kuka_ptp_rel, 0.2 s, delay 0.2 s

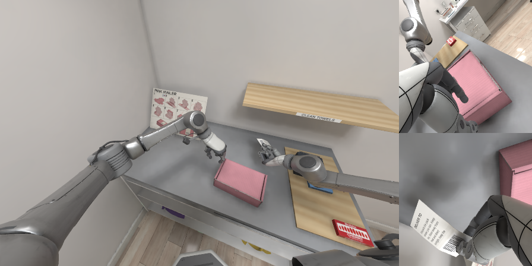R joints 7 85 -49 112 -46 -10 -31, 566 -403 151, 100 10 2, -3 44 -90, 0, tips 17 43 134, 18 54 135, 7 48 68, -11 46 60. L joints 62 16 -57 72 -88 74 109, 524 -137 141, 9 -6 -99, 57 82 0, 21, tips 14 -25 135, 16 -77 136, 7 -47 81, -11 -44 71. Torso joints 777. Base. Head -7 42. Camera 138 -13 682, 73 -9 -68, -12 -99 0

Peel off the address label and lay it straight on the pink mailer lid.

R: PTP_REL {A1 -1.62, A2 -0.88, A3 3.62, A4 -0.50, A5 0.03, A6 9.45, A7 -4.09}
L: GRIP(20.9)
